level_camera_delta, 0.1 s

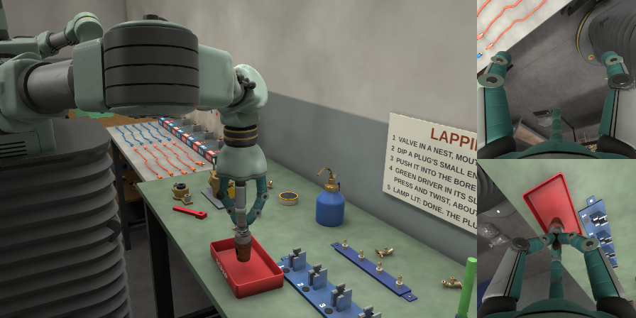R -1 351 677, 0 100 0, 83 0 -56, 6, tips 0 -11 146, 9 6 146, -9 5 146. L -461 246 1294, 0 100 0, 43 0 -90, 142, tips 0 82 147, 71 -41 147, -71 -41 147. Base. Camera 468, -1 32 95, 100 3 0

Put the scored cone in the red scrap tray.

R500512500501500500512t500522486i474485479m526482479 B500500500
